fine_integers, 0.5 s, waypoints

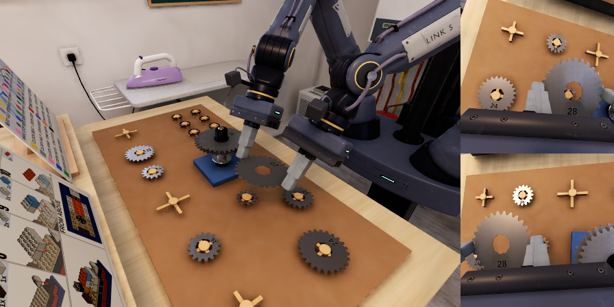R 589 -102 157, 47 17 -87, 12 -98 -13, 0. L 575 31 156, 50 -5 -87, 11 -99 12, 0. Base. Camera 882 279 482, -46 -68 -56, -83 56 0
58920,-10211,15726,-28929,-1229,-7357,0,57463,3068,15606,29471,2160,7776,0,0,0,0

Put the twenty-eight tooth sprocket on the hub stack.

55883,-12446,17767,-28681,-1640,-7466,0,54275,-625,17858,29295,2423,7986,28,0,2,0
